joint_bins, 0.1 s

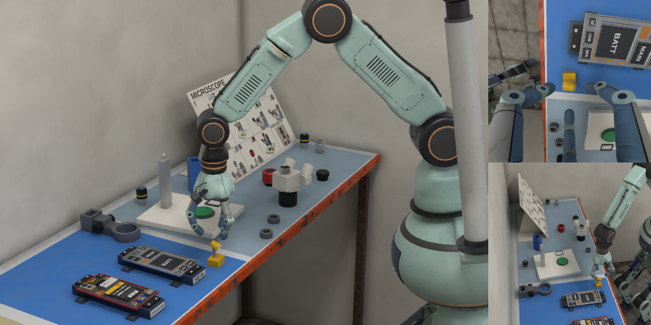R joints -11 29 102 -3 39 57, 469 93 853, 1 0 -100, 71 -70 0, 52, tips 0 -34 146, 29 17 146, -30 16 146. Torso joints 236. Base. Camera 105 1735 1683, 16 -92 -37, -99 -17 -1

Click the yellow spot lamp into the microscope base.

128 130 128 128 126 128 93 128 128 128 128 128 128 128 128 128 128 128 128 128
